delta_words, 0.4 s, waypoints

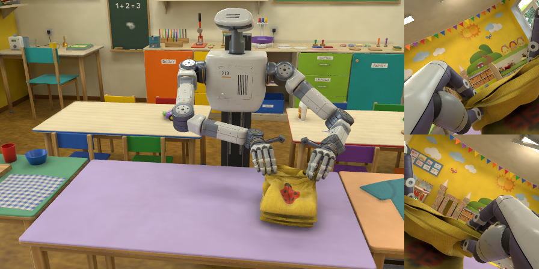R 236 618 1216, 13 60 -79, -6 -79 -61, 3, tips 16 36 124, 24 54 127, 4 54 127, -13 49 123, -28 49 109. L 361 619 1183, -47 60 -64, 23 79 57, 2, tips 17 -31 123, 21 -48 125, 8 -48 126, -13 -47 122, -28 -48 109. Camera 752, 0 37 93, 100 1 0

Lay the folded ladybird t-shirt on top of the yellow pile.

R right 1 down 3 away 2 ccw 1 close 3t503530486i495479491m501488494r500499499l500500500 L down 2 away 2 tipaway 0 close 2t502474489i499516492m497509495r500500500l500499500
